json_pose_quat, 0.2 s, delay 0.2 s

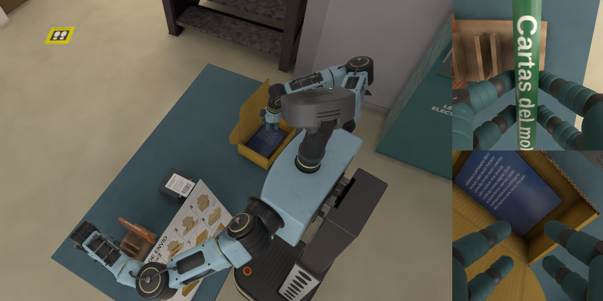R 352 -299 981, 11 0 -99, -70 71 -7, 28, tips 19 -22 131, 19 22 131, -19 22 131, -19 -21 131. L 496 514 942, 0 1 -100, -19 98 1, 11, tips 18 13 130, 19 -14 131, -19 -14 131, -19 13 131. Base. Camera -70 459 2121, 36 -40 -84, -78 -63 -4
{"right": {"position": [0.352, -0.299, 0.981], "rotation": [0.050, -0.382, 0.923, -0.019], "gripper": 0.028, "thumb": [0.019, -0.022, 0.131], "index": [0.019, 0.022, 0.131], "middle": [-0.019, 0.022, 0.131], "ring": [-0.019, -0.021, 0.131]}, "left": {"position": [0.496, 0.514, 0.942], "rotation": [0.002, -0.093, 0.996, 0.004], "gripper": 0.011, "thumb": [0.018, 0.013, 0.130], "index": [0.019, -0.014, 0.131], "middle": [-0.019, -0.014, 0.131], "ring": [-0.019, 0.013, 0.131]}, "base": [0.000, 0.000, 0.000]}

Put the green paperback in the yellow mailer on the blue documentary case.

{"right": {"thumb": [0.019, -0.022, 0.130], "ring": [-0.019, -0.022, 0.131]}, "left": {"position": [0.517, 0.518, 1.042], "rotation": [0.000, -0.093, 0.996, 0.003], "gripper": 0.000, "thumb": [0.018, 0.000, 0.124], "index": [0.019, 0.007, 0.120], "middle": [-0.019, 0.007, 0.120], "ring": [-0.019, -0.008, 0.120]}}
